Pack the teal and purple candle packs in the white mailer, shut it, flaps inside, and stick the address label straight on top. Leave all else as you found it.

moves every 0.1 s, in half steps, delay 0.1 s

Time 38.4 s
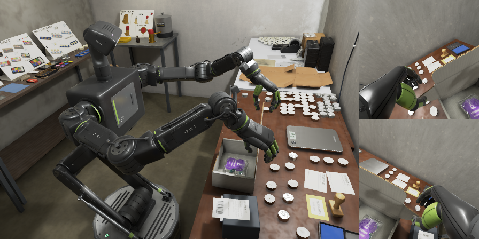C533 R553638404508597523595500468029t515525624i521569626m504570626r488570622l473572609e456618385 L576637468492597477405500532030t515476624i521431626m504431625r488430622l472428610e520626545

R503534516t501508498i500494498m500497499 L492532488t500493499i500504499m500501500
R501526511t500498500i500501500m500501500 L494524492t500501500i500501500
R498514505t500507498i500496499m500499499 L496514497t500493499i500505499m500502500
Rt499496501i500503501m500501500 L497504499t501488497i499507498m500504499
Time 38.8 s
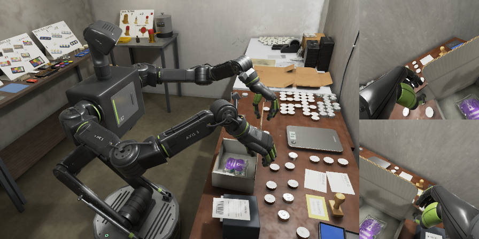C533 R555645407508597523595500468021t516530623i521565625m504567625r488567622l473569609e456621385 L575644466492597477405500532023t515472624i521434625m504433625r488433622l472431610e519630545

Rt500504500i500499500m500498500 Lt500501500i500499500m500501500
Rt500499502i500499501m500497501r500495500l500495500 Lt499500501i500502501m500504500r500506500l500506500
Rt500502501i500497501m500496501 L498496501t499502502m500504501
Rt500502500i500497500m500496500r500495500l500495500 Lr500506500l500506500
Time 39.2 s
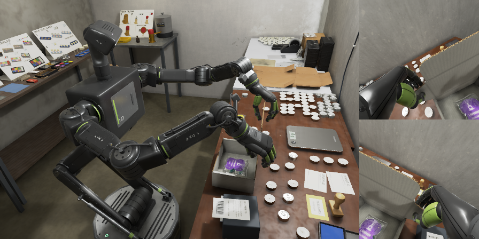C533 R555645407508597523595500468018t515531624i521564625m504565625r488565622l472567609e456621385 L575644465492597477405500532017t515469624i521437625m504436625r488436622l472434610e519630545

Rt500505500i500495500m500494500r500495500l500495500 Lt500496500i500505500m500505500r500506500l501506500
Ri500494500m500494500r500495500l500495500 Lt500495500i500505500m500506500r500506500l501506500
Rm500495500r500495500l500495500 Li500506500r500506500l500506500
Rt500504500i500494500m500494500r500495500l500495500 Lt500496500i500506500m500505500r500506500l500506500
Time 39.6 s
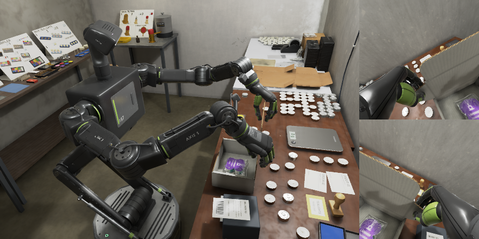C533 R555645407508597523595500468008t515535624i521558626m504559626r488559622l472561609e456621385 L575644466492597477405500532007t515465624i521443626m504443626r488443622l473441610e519630545

Rt500504500i500494500m500494500r500495500l500495500 Lt500500499i500506500m500506500r500505500l500505500
Rt500505500i500494500m500494500r500495500l500495500 Lt500497499i500502499m500501499r500505499l500505500
Rt500505500i500498499r500496500l500496500 Lt501488496i499505497m500502498
Rt501510496i499494497m500498498r500494500l500494500 Lt503477491i499509495m500503497
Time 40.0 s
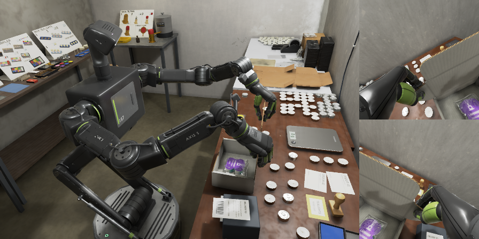C533 R555645407508597523595500468000t515538625i521553626m504553626r488553622l472555609e456621385 L575644466492597477405500532001t515464624i521448625m504447625r487449622l472447610e519630545

Rt502521491i499489495m500496497 Lt503472487i499512494m500505497r501504498
Rt503529486i499486493m500494496r501495498 L498496501500498500500t503474488i499513494r501505498
R495498503502512504500t503529486i499487493r501495498 L496496502500486504500i499514494m501506498
R492498502504526509500t503531486i499486494m501494498 L492496502503474510500
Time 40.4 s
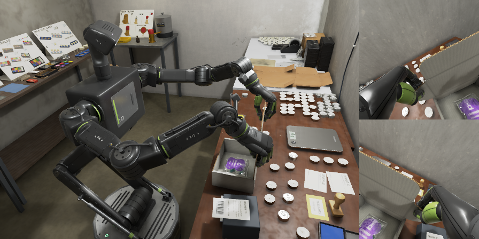C533 R555645407508597523594500466000t516538625i521551626m504551624r487550622l472550609e457621385 L575644466492597477405499530000t515460623i520448625m504448624r487449622l472449610e519630544

R490498503505532511500t503530486i499485493 L490496503503468512500m501506497
R490498503506534513500r501495498 L490498503502466513500
R492498506508534512500t502529486m500494497l501498499 L490498503500466513500
R492498506509534509500 L489498501498466514500
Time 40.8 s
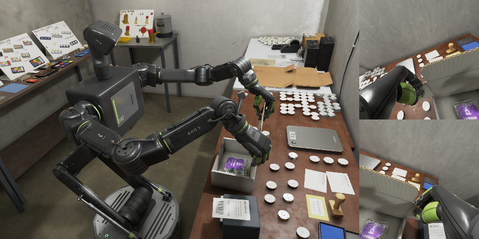C533 R553645408506596526583510445000t516538625i527549625m505551625r487550623l472550610e459619388 L573644466489596476401490507000t515461624i521448625m505448624r487448622l472449610e520628540

R490498507511534508500 L488496499497464512500
R490498507512534507500 L488496499497464512500
R486500509512534506500t503531486i492486493m501496498r501495497l502500500 L485498501494466510500
R485500510512534503500e498496501 L482500500491466509500
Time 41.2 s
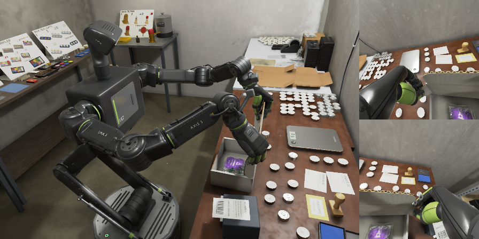C533 R551645409507595532565519427000t516537625i527549625m504550625r487550622l472548609e461618390 L571644466487595471404480481000t515461624i521448625m505448624r487449622l472449610e520628537

R485500510513534500500i492485493 L482500500488466508500e501504493
R485500511515534499500 L481500498488466508500i499512494r501505498e498504501
R484502512516534497500i493484492r501495498l499500500 L479500499486466507500
R483504510517534494500 L479502499485468505500
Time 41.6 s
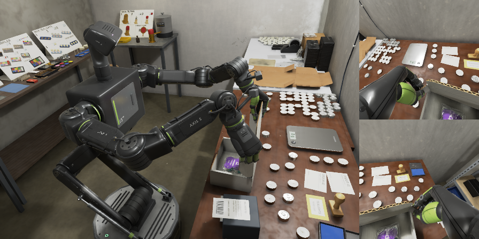C533 R549645411517591537545526414000t516538625i524550626m505551625r488550622l474549609e460618389 L568645466491591460413473459000t515461624i521448625m505448624r488450621l472449610e520629537

R482506513514532493500i496484492r501496498 L478504500485468501500
R482506513514532491500t504531485i499485493 L477504498486466498500e498512510
R482508513510534489500 L477506498485466496500e501498515
R483508515507534488500 L479506497486468493500e501490517
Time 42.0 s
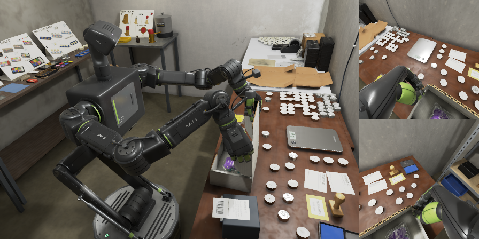C533 R546646413533587538524531408000t516537625i519551625m505552625r488550621l473549609e458621387 L564645466503587450426469441000t516462624i520448625m505448623r488450621l472449610e519631539

R483510515507534488500i502487495r500497499 L478508495488468493500e502484513
R485510514509534487500 L478508495487466495500t502473488i500512495m500505498r500502499e501490506
R487512515511534486500 L480508494486466493500
R487512515511532486500i500486494 L480510494486468493500
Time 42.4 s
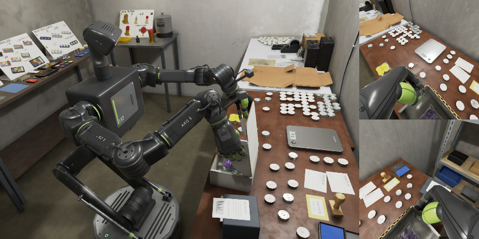C533 R543647415550582529502532405000t516537625i519551626m505552625r487550621l473549609e458624387 L561646466522582447441467426000t516462624i522448625m504448623r487450621l472449610e520629540

R485516516509526482500 L478512495484476490500
R481520516507518477500 L474516497483484484500
R476526514500508471500 L470524501483492475500
R473532513495502467500 L466530503485498469500
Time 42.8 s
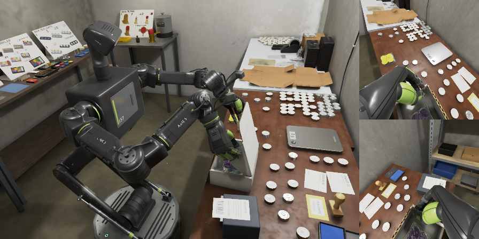C533 R540649418566572519490533406000t515537625i517551625m505552625r487550622l473549609e456630385 L557648466540573445451466420000t516462624i523448625m504447624r487450621l472449610e519635542

R470536512496498464500 L466532503486502467500
R470538512494496465500 L467532505486504467500
R473540513494496465500e464560486 L469534504486504467500e483552530
R476542514494496465500e463580496 L470536503486504467500e475568523
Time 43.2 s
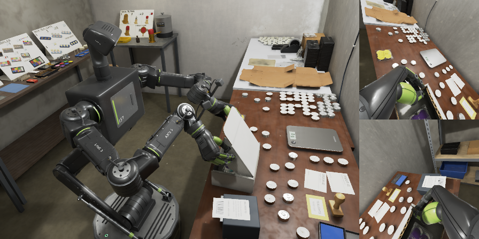C533 R534654419583554513498527404000t514537624i517551625m505553625r487551622l473549609e449640381 L551654468558555439444473422000t516462624i523448625m504447624r487449621l472449610e516644548

R479544512494496465500e459590502 L474538501485504465500e467578523
R483538510494496469500e457584507 L478532500487504468500e465576519
R498510505497494490500i503485494r501495498e477550509 L494502496497506490500e478544506
R515480499502492513500e503512510 L512472492505508511500e497510490
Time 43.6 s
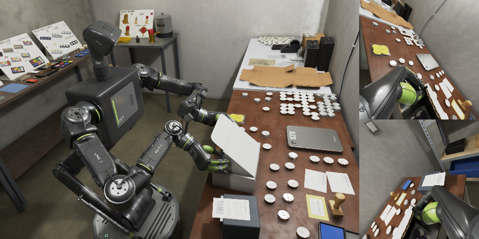C533 R530661420593535510503519402000t514537624i517552626m505553626r487551622l473549609e443655382 L547661469568536436438480424000t515462624i523448625m504447624r487449622l472449610e510658551

R525466497506490526500 L523458489510508522500
R525460497508490525500t501524490i497488495m500495498r501496498 L523460489511508523500t501479492i498509497m500505498
R513470500505492515500t499509497i496496498m500498499r500499499 L512472492505506515500t500493498i499503499m500502499r500501500
R502486504t498499500i497501500m500501500r500501500l500501500 L498486496t500501500i500499500m500499500r500499500l500499500
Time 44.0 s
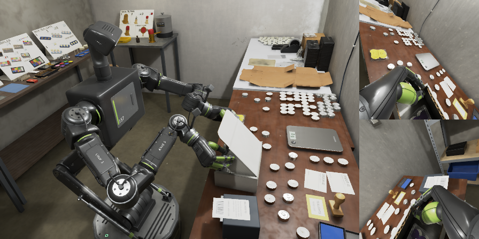C533 R535655418586550514502522403000t518537625i524552626m505553626r487551622l473549609e448650384 L552654468560550438439477424000t516462624i522447625m504447624r487449621l472449610e513654547

R495494504t499497500i499503500m500503500r500503500l500504500 L493494499t500503500i501497500m500496500r500496500l500496500
R493496503t499495500i500505500m500505500r500505500l500505500 L494494501500504500500t500505499i501495499m500494500r500495500l500495500
Rt499484499i500517499m500514499r500519500l499523501 Lt500517499i501485499m500486500r500480500l500478500
Rt499482500i500524498m500519499r499529500l499523501 Lt500526500i499473499m500475501r498464499l500473501
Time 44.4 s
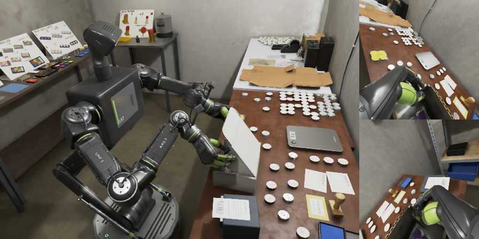C533 R534654419585550515504523403009t516533625i522556626m505557626r487556622l473553609e447650383 L551653468558551437439477425009t516466624i523443625m504442624r487444622l472444610e513653547

Rt499486500i499519499r501521499 Lt499534501i499465501m500470502r501457497l499465498
Rt499494500i499509500m499510500r501509499l501510499 Lt500531500i498465500m500467502r502469500l500472495
Rr501499499l501506499 Li498478500m500474500r502482500l501483494
Rr500498500 Lt500513498m500483499r500494501l502491496
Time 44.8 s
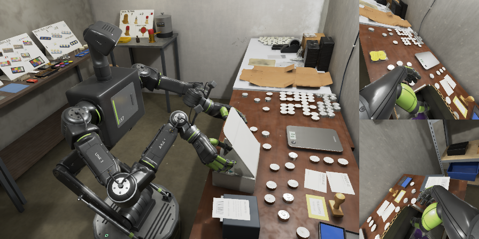C533 R534654419585550516504523403044t515517625i521578625m504576625r488579621l472576610e447650383 L551653468558551436438476425085t515504625i522401626m504406627r488399621l471406607e513653547

Ri500499500 Li499496499r499495500l501493496
Ll499493496
Lr500498500l499495497
hold
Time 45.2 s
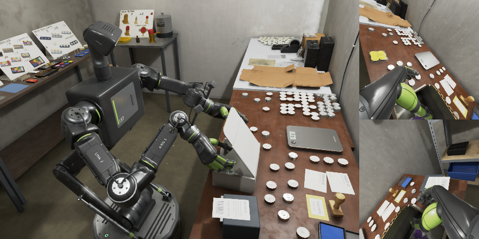C533 R534654419585550516504523403044t515517624i521577625m504576625r488577621l473579609e447650383 L551653468558551436438476425096t515512623i521394624m504394625r487393621l473400604e513653547

hold
R479490503497500488500 L485492520496502487500l499496498
R461480507489498477500e475520490 L474488539493506477500e480520556
R459470511473492482500e481516493 L481494553499522479500e467518593
R470460512459488493500e496492491 L498506561508540485500
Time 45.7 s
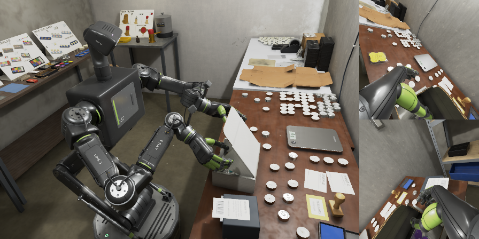C533 R529651420589542514508516402044t515517624i521577625m504576625r487577621l473579609e443653382 L548651473560543432433482428096t515513623i521394624m504394625r487393621l472396603e509656559

R482450513445482500500e506460484 L512518563517554490500
R485444514436478504500e508442479 L520522561522564494500
R485442514433478508500e508434479 L525524548524566495500
R485442514433478508500e504434480 L532522534524566495500
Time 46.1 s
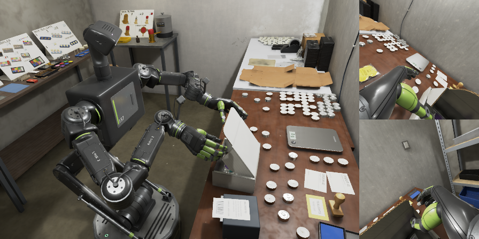C533 R525640423587549507523474406044t515517624i521577625m504576625r487577621l473579609e445642378 L551656486532550419408496461096t515512623i521394624m504394625r487393621l472396602e497644590

R489450519440480509500e508438489 L536522516522560496500
R495462527447482510500e514444498 L540522501518552496500
R504470536452482512500 L540522490517548494500
R513478551459484515500 L542520482517544494500
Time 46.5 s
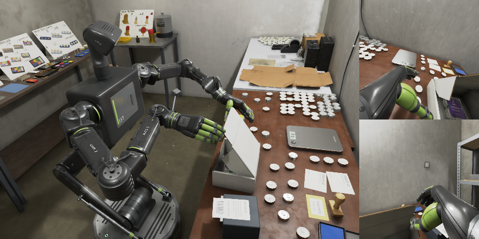C533 R524631428582557496538439431044t515517624i521577625m504576625r487577621l473579609e448629377 L558662488498562422400502504096t515512623i521394624m504394625r487393621l472396602e498636593

R520486561461486516500 L543518475515542495500
R523488567462486518500e548448544 L543522470518544496500
R525488575459484522500e547434553 L545526465522550494500
R528490577459484522500t500506500i500494500m500495500r500494500l500494500e546444560 L541526456519552493500
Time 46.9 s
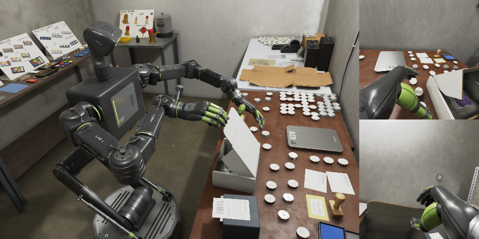C533 R529628441574565486555429456044t515517624i521577625m504576625r487577621l473579609e459618387 L567668483475572435407502537096t515512623i521394624m504394625r487393622l472396602e508637579

R529498570468488516500t500512500i500488500m500489500r500488500l500488500e541462562 L519530447514540493500
R529502561478490510500m500489500 L500524440508524494500
R527508551489494505500t500505499i500498499m500499500r500495500l500495500 L484522443505512497500
R526514541t500503500i500498500m500497500r500498500l500498500 L476518449
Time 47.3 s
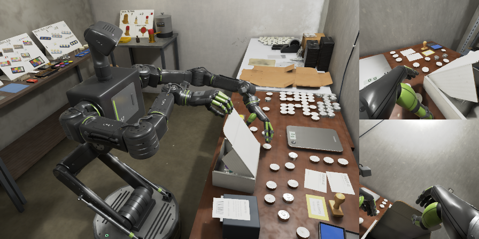C533 R537629456568570477566429477023t515528624i521566625m504566625r487566621l473568609e467613400 L570675472462578450421500561096t515512623i521394624m504394625r487393621l472396602e514641562

R524520522501500502500t500505499i500496500m500499500r500499500 L473514466
R517522503502500504500t501511497i500492499m500495499r500494500l500495500 L473506482
R507514497t500503500i500495500m500495500r500495500l500495500 L481500493
Rt500501501i500496500r500495500l500495500
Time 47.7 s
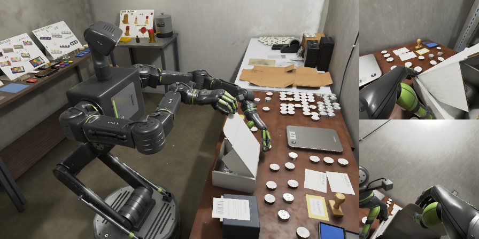C533 R542633460566572477568430477013t516535623i521561625m504564625r487563622l473565609e469616403 L565678465462579451421500561096t515512623i521394624m504394625r487393622l472396602e514642562

Ri500497501m500496501r500495500l500495500
Rt500502501i500496500m500495500r500495500l500495500
Rt500504500i500495500m500495500r500495500l500495500
Rt500505500i500494500m500495500r500495500l500495500
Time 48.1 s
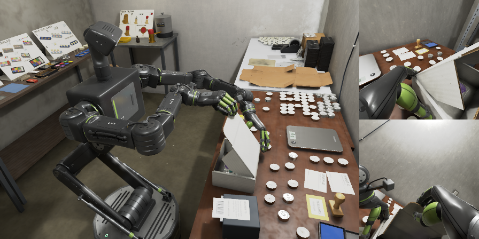C533 R542633460566571477568430477008t515534624i521557626m504559625r487557622l472559609e469616403 L564678466462579451421500561096t515512623i521394624m504394625r487393621l472396602e514642562

Rt500505500i500494500m500495500r500495500l500495500
Rt500504500i500500499m500495500r500500499
Rt500502500i500500499m500497500r500499500l500497500
Rt501509497i499494498m500499499r500499499
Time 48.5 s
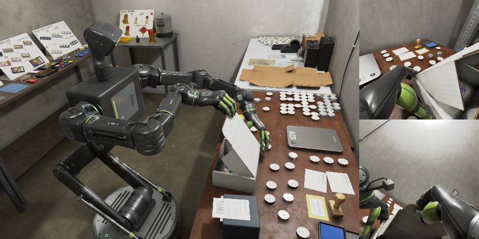C533 R542633460566572478568430477001t515538625i521554626m504553626r487554621l472554609e469616403 L564678466462579451421500561096t515512623i521394624m504394625r487393621l472396602e514642562

Rt501516493i499489496m500497497
R497500499501500497500t502521491i499487496m501495497r501497499l501498499
R489506501497500484500e502502504 L495498498
R479514503491500471500
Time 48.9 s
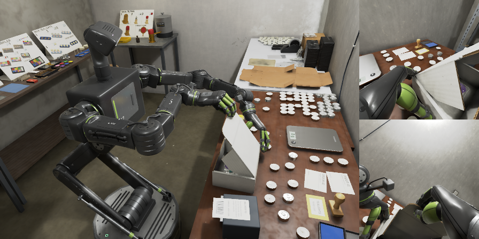C533 R541634460568570477566429478000t515540624i521552626m504553625r488553621l472553609e469616403 L564678465462579451421500561096t515512623i521394624m504394625r487393621l472396602e514642562

R476522505488500461500i498488495r500498499 L494498501
R477528507488502457500 L494498501
R478532506487502455500l501498499e509554518 Le500502500
R481538502487500455500e502574514
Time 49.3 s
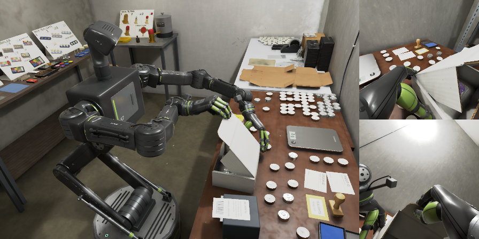C533 R537637461585545471543411486000t515539624i520552626m505553625r488553621l472555610e470623406 L563678466462579451421500561096t515512623i521393624m504394625r487393622l472396602e514642563

R485544501488500457500e496586511 L497498499
R495550498488502457500e492590515 Li501503501
R506552495488502457500e486592518 Li501505502
R516552492488502457500e483586519 Li502508503
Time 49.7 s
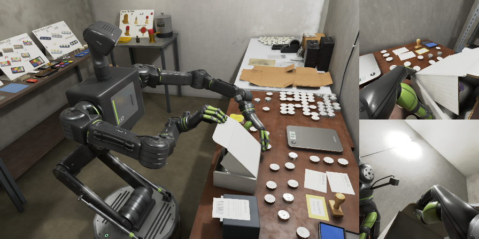C533 R534645462594512469511401496000t515540624i520552626m505553625r487554622l472555610e469641409 L564677466463579451420500561096t515512623i520388622m504394625r487393621l472396602e514642562

R526548490490502460500e483576524 Li502510504
R532538487490500465500e484562527 Li502511504
R535528485491500471500e487548528 Li502511504
R533520486494500478500e491538528 Li502512504
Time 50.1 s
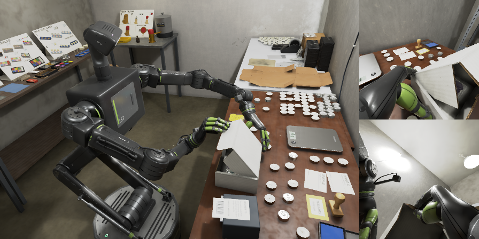C533 R539652461593481469482402506000t515539624i520553626m505554625r487553621l473552608e466655414 L564677466463579451420500560096t515512623i520390622m504394625r487393622l472396602e514641563

R523516489497500490500e493524519 Li502512504
R511510495502500504500e495512504 Li502512504
R499500498505500520500t503520492i500484494m500491497l500501500e491506480 L494500496i502512504
R487492502508500531500e482510462 L496498495i502513504
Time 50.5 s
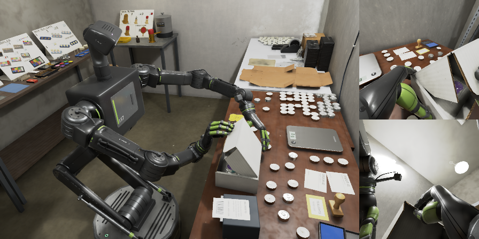C533 R542653460591474469475403508001t515539624i520555626m505556626r487554622l473552608e464658415 L564678466463579451420500560096t515512623i520391623m504394625r487393622l472396602e514642562

R481486502512500539500e477512460 L496498495i502513504
R480480505513500540500 L496498495
R484478503511500537500 L496498495
R488480503508500531500t501516494i498489496m500495498r500499500 L497500495
